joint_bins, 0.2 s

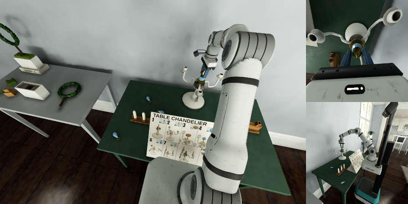R joints 0 43 73 0 64 73, 711 -5 1036, 1 0 -100, 96 28 1, 35. Torso joints 545. Base. Head 13 52. Camera -3 167 1570, 60 14 -78, 23 -97 0

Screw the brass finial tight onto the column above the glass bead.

128 128 128 129 128 43 81 128 128 128 128 128 128
